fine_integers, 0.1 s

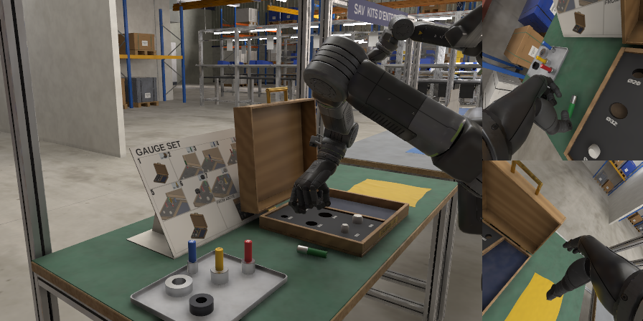R 436 -334 389, 0 0 -100, 100 0 0, 96, tips 15 -12 123, 21 106 124, 4 106 125, -13 107 122, -28 104 102. L 414 133 100, -16 -1 -99, -55 -83 9, 19, tips 16 -23 107, 17 -70 108, 6 -43 74, -10 -40 66, -21 -39 59. Base. Camera 44 1071 473, 51 -83 -23, -85 -53 0
43569,-33424,38912,-22180,-22188,-9,9600,1493,-1201,12307,2112,10563,12425,394,10632,12533,-1256,10667,12163,-2816,10435,10224,41402,13344,10016,29458,-8995,-2309,1862,1647,-2323,10660,1698,-7034,10763,636,-4336,7446,-976,-3998,6626,-2089,-3891,5938,0,0,0

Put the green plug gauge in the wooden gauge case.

43582,-33413,38931,-22186,-22195,-13,9600,1492,-1200,12307,2112,10562,12425,393,10631,12533,-1256,10666,12164,-2816,10434,10224,40923,14106,9494,30132,-6495,-2741,1868,1681,-2358,10613,1686,-7088,10775,635,-4296,7456,-986,-3983,6575,-2146,-3884,5938,0,0,0
